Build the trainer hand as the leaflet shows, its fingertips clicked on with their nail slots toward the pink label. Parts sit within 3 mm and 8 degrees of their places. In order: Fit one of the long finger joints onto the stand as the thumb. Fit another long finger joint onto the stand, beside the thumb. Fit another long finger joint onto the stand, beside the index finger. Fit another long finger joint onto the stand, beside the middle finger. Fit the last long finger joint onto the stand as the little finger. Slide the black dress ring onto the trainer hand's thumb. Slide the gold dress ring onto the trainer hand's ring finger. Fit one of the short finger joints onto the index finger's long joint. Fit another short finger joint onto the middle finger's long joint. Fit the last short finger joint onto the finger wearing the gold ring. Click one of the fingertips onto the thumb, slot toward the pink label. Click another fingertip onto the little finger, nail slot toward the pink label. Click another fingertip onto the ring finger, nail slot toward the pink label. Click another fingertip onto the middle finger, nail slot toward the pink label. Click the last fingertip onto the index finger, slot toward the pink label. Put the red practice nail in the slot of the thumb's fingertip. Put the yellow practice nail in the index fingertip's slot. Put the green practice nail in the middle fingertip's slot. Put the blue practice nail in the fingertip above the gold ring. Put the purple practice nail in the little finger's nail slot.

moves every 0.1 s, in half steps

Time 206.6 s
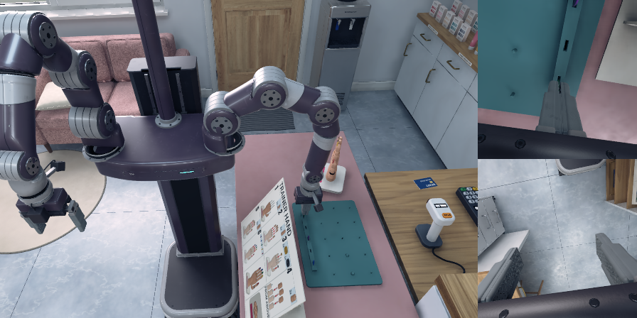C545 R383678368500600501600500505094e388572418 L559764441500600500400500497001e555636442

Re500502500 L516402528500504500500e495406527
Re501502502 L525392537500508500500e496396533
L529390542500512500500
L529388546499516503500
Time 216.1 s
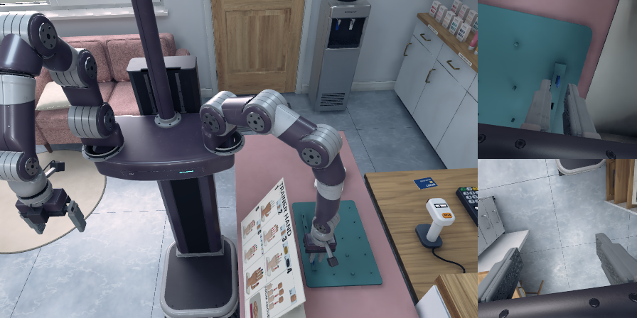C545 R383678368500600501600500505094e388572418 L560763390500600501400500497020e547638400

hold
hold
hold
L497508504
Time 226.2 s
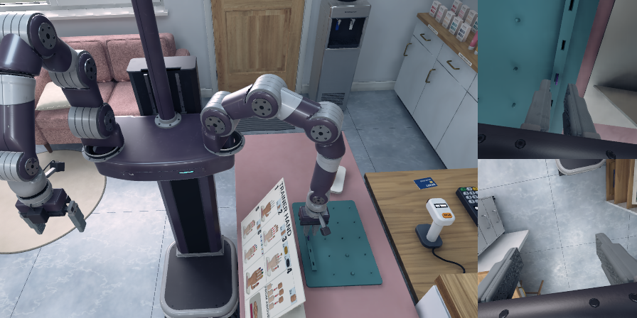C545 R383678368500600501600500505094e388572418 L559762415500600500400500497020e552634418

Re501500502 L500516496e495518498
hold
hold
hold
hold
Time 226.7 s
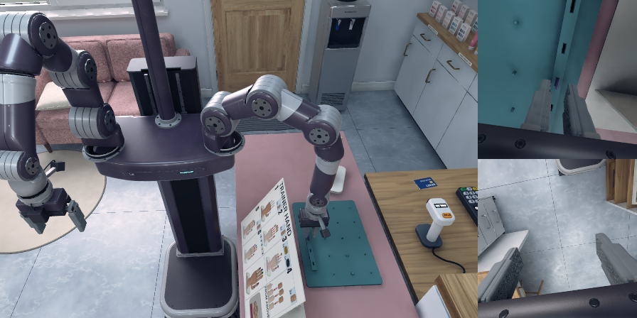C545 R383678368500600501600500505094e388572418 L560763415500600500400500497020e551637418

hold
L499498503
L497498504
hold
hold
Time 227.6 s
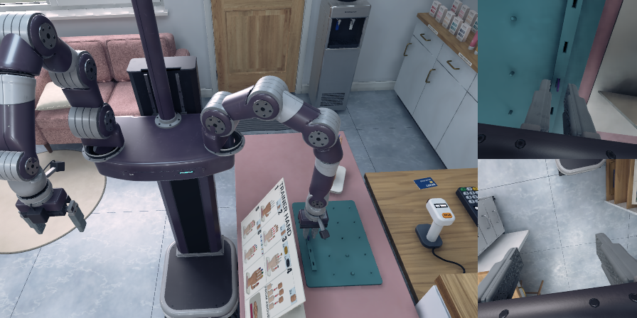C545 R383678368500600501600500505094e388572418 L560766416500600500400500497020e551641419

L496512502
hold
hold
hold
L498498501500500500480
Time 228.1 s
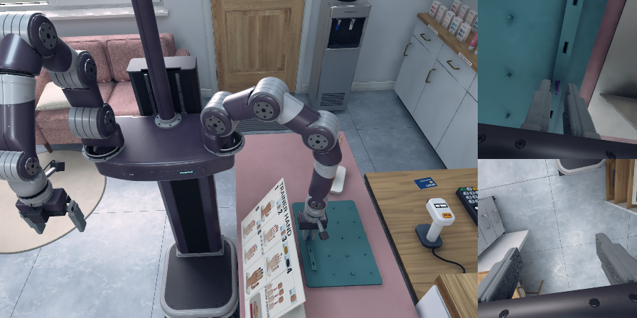C545 R383678368500600501600500505094e388572418 L559769416500600500400500497020e551642419

hold
hold
hold
hold
hold
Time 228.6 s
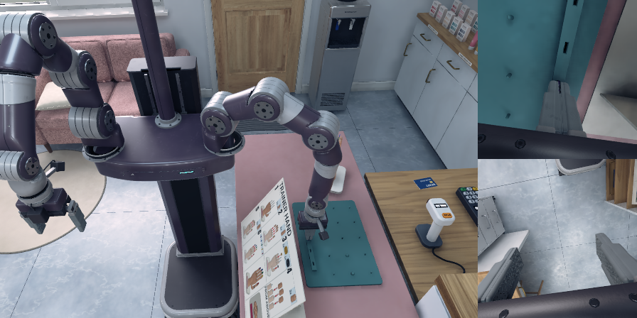C545 R383678368500600501600500505094e388572418 L560769416500600500400500497001e551642419

L499474503
L501448506
Re498500501 L510428524e508430521
Re500502500 L517414545500502500500e519418540
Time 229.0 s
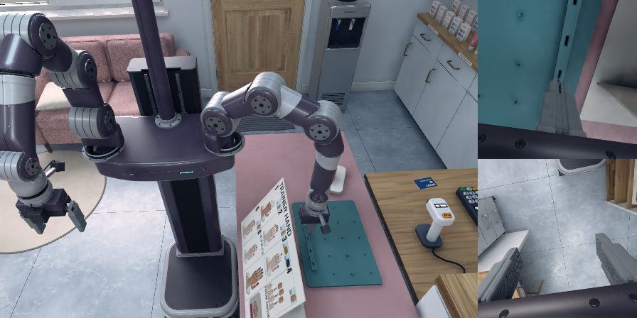C545 R383678368500600501600500505094e388572418 L561759418500600500400500497001e552633421

Re500502500 L523408560500506500500e517412554
Re500502500 L528406571500510500500e501412566
Re501502502 L529406575501512502500e485416570
L530406572501512502500
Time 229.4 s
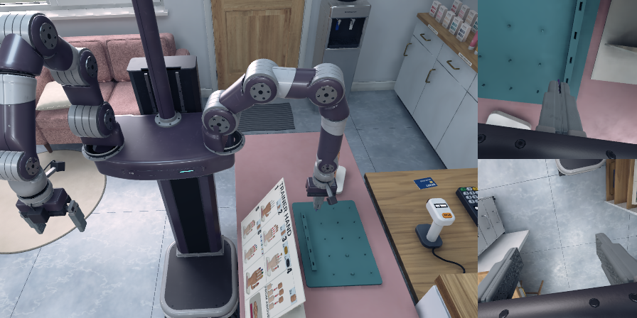C545 R383678368500600501600500505094e388572418 L567739433501600500400501504001e552613435

L530404572501512502500
L529406575501514502500
L534408579501514502500
L536414583500514500500
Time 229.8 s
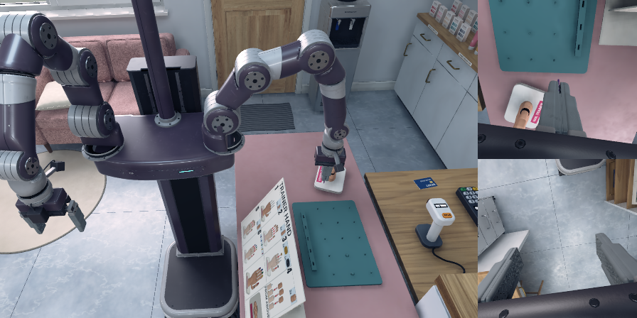C545 R383678368500600501600500505094e388572418 L573721447500600500401500512001e545598447

L538426593500514500500
L542438600503514501500
L545456607503514501500
L548474612501514502500
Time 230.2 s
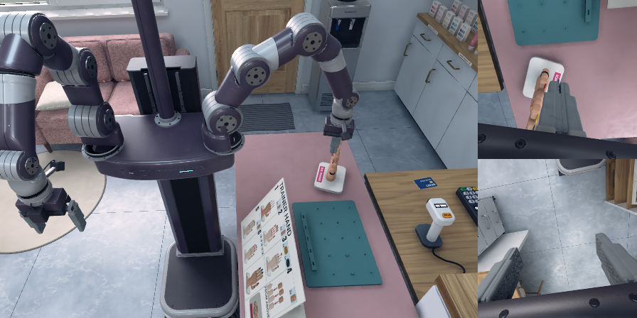C545 R383678368500600501600500505094e388572418 L583705470500600499403500524001e541593459

L549488614500512500500
L549496614502512499500
L543500602504510498500
L536500587502506499500
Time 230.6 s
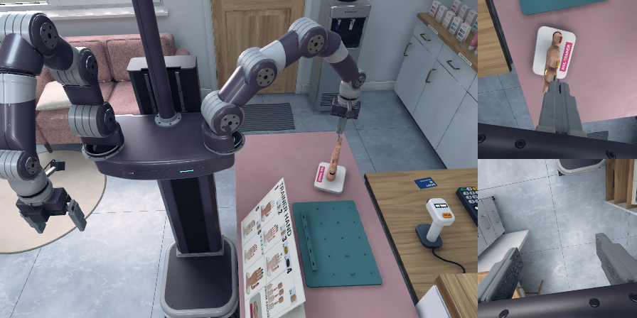C545 R383678368500600501600500505094e388572418 L592704491500600499405500531001e545602471

L526498563502504499500
L516500541
L508500521
hold
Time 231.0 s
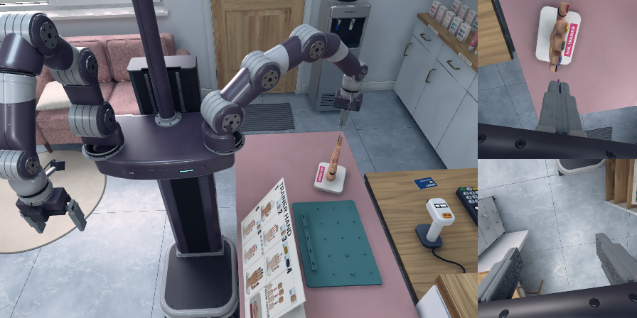C545 R383678369500600501600500505094e388572418 L598704504500600499406500534001e547609477

hold
hold
L497498499
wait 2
L498496496
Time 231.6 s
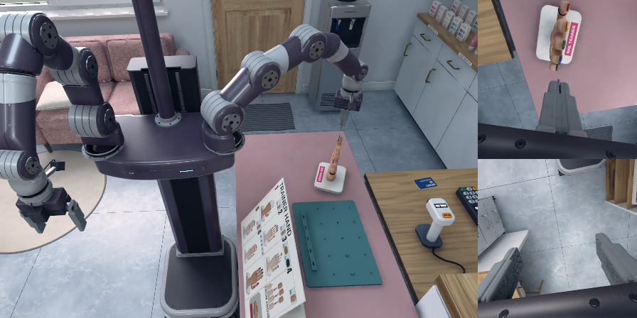C545 R383678368500600501600500505094e388572418 L598705504500600500406500534001e547609477

hold
hold
L497498499
L497502499
L497514499
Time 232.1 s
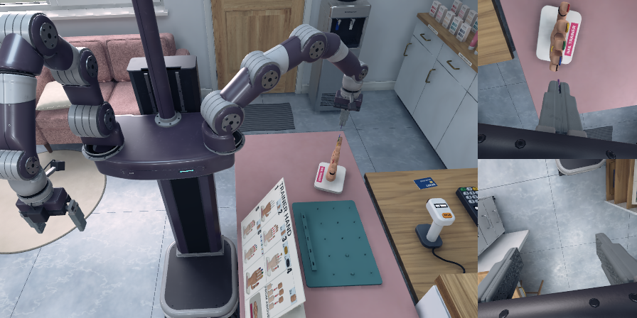C545 R383678368500600501600500505094e388572418 L598705504500600500406500534001e547609476

L497530499
L497540499
L497540499
L497536499
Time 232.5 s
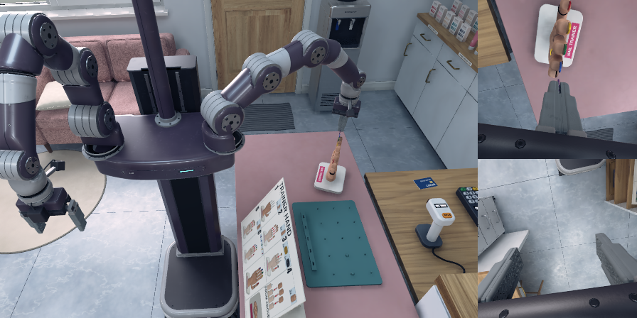C545 R383678368500600501600500505094e388572418 L598713504500600500406500534001e549614478

L497526499
L497514499
hold
hold
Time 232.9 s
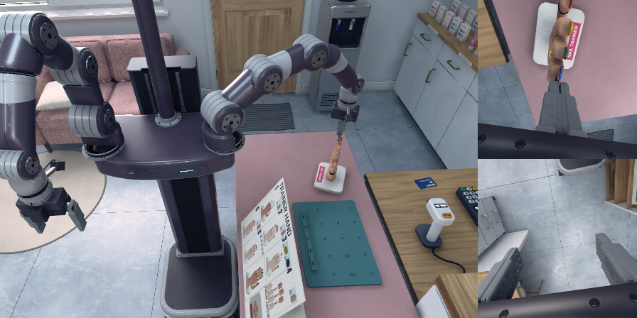C545 R383678368500600501600500505094e388572418 L597717504500600500406500534001e550616478

L498502496
L497506495
L498510496
L499512498
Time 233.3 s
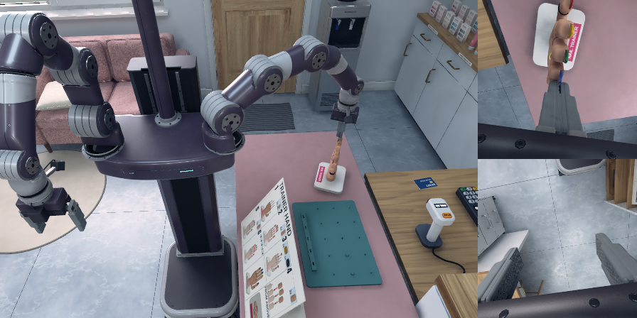C545 R383678368500600501600500505094e388572418 L597719503500600500406500534001e550617478

L499510498
L502508499
L500506500
L498506501
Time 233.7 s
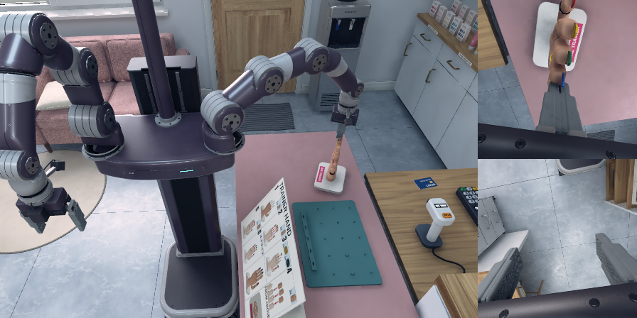C545 R383678368500600501600500505094e388572418 L598721504500600500406500534001e551619478

L498504501
L497504499
hold
hold
hold
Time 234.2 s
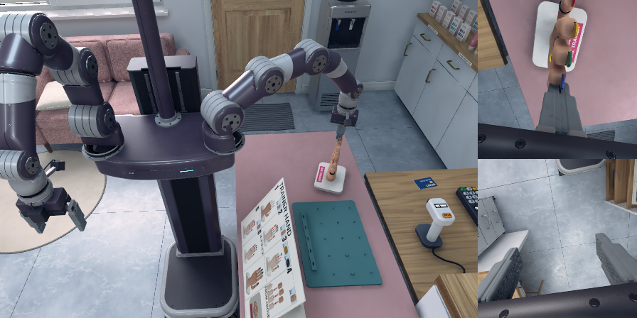C545 R383678368500600501600500505094e388572418 L598722504500600500406500534001e551620479

L499500498
L497504499500500500514
L497502499500500500513
hold
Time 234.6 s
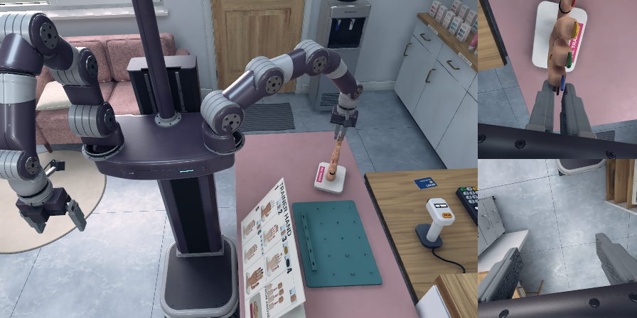C545 R383678368500600501600500505094e388572418 L598723504500600500406500534014e551621479

hold
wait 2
L497474499
L497450499
L495432498
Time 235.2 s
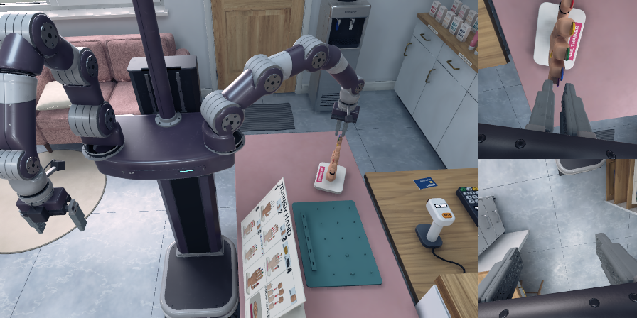C545 R383678368500600501600500505094e388572418 L598716504500600500406500534014e550617478

L488426494500500500506
L466438490
L439456485500500500516
L412468478
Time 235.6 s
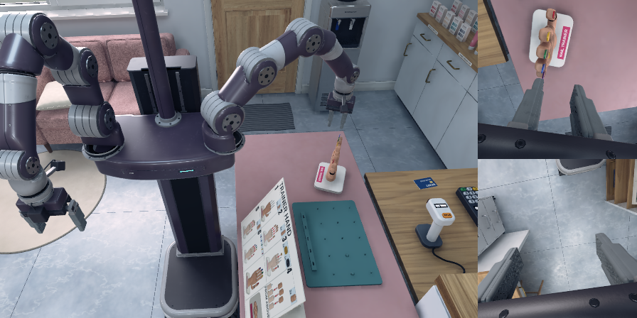C545 R383678368500600501600500505094e388572418 L589704501501600500406501534036e543603476

L396472473499500503504
L397476470499500503500
L410480475
L431484482
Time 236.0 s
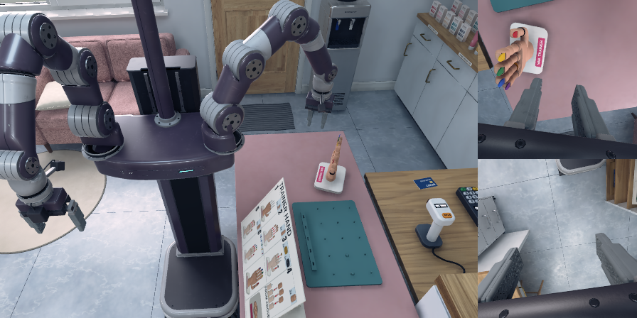C545 R383678368500600501600500505094e388572418 L568700496501600500406501534040e531590472

L456490488
L477496493
hold
hold
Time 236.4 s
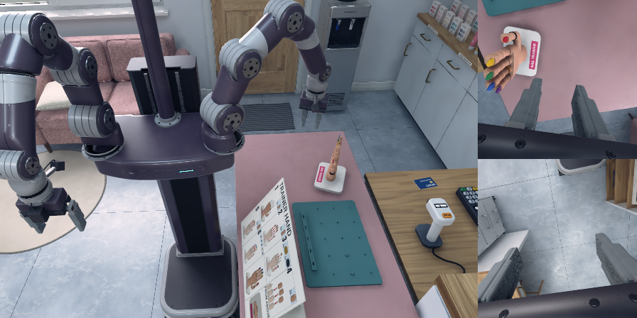C545 R383678368500600501600500505094e388572418 L564699495500600500406500534040e528587472

hold
hold
hold
hold
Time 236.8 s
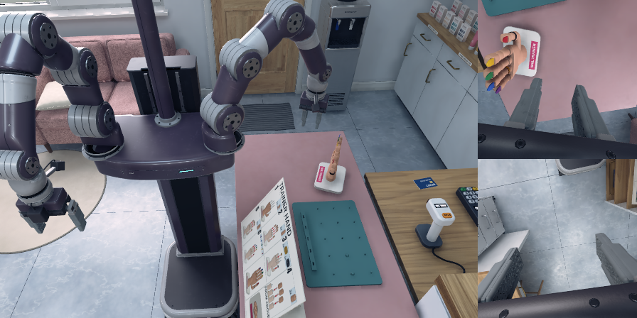C545 R383678368500600501600500505094e388572418 L564699495500600500406500534040e528587472

hold
hold
hold
hold
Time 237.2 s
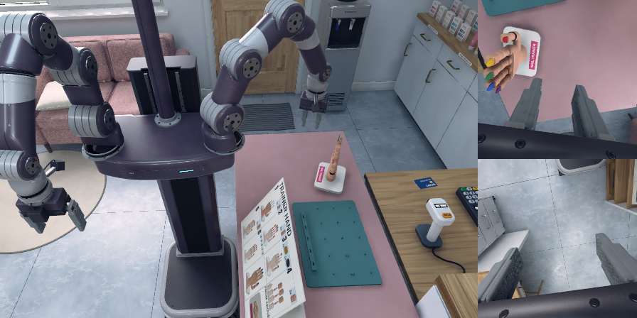C545 R383678368500600501600500505094e388572418 L564699495500600500406500534040e528587472

done
